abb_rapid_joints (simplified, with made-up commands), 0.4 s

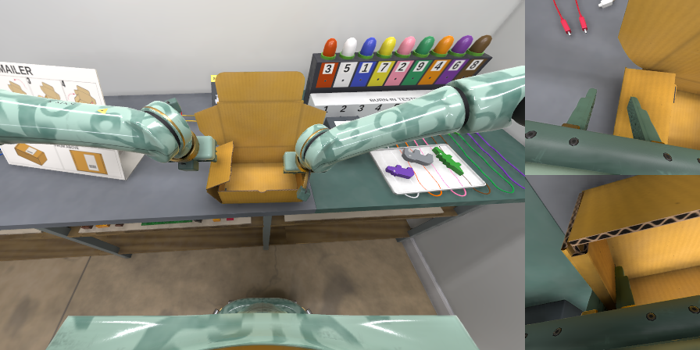R joints 111 27 -122 116 77 -75 121, 511 -110 30, 43 1 -90, -2 100 0, 9. L joints 110 43 -107 129 83 -91 120, 498 159 102, 50 0 -86, 2 -100 1, 46. Torso joints 246. Base. Head 0 54. Camera 179 0 469, 58 0 -81, 0 -100 0
T_ROB_R: MoveAbsJ [111.4,27.1,-121.8,116.0,77.5,-74.7,120.7], v10, fine, tool0;
T_ROB_R: g_MoveTo 9.3;
T_ROB_L: MoveAbsJ [109.5,43.3,-107.4,128.7,82.6,-91.0,120.4], v10, fine, tool0;
T_ROB_L: g_MoveTo 45.9;
Set_torso [245.6];
Set_base [0.0,0.0,0.0];
Set_head [-0.1,54.4];

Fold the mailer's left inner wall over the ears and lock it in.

T_ROB_R: MoveAbsJ [111.4,27.0,-121.7,115.9,77.5,-74.6,120.7], v10, fine, tool0;
T_ROB_R: g_MoveTo 7.9;
T_ROB_L: MoveAbsJ [107.5,34.3,-107.6,124.7,82.5,-92.8,126.2], v150, fine, tool0;
T_ROB_L: g_MoveTo 54.8;
